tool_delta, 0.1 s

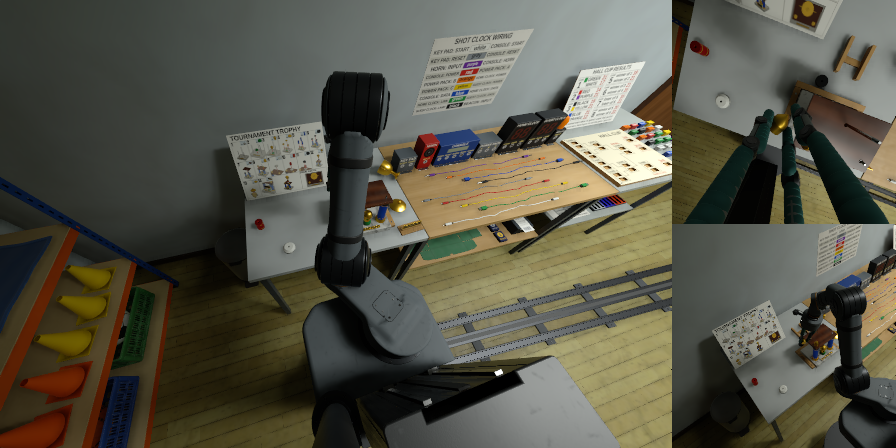R -2 607 570, -17 97 18, 23 -14 96, 32. Base. Head -17 56. Camera 1613, 0 83 56, 100 0 0

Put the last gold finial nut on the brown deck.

R477507496489515486497 B500500500
